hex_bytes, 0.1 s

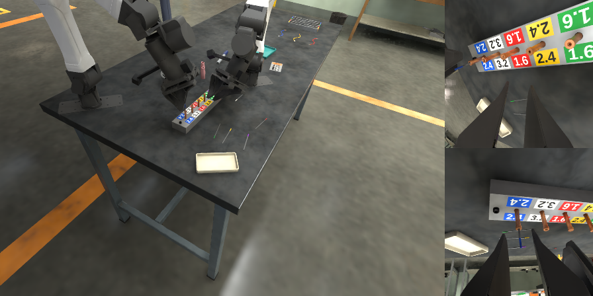R -94 438 594, 50 87 -5, 10 0 99, 30. L 1 446 659, -41 82 -41, 75 55 36, 24. Camera 1317, 6 72 69, 100 -8 0

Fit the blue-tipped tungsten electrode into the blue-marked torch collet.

7487F474D8067D97FD99E8287F177181E7E880BAD9
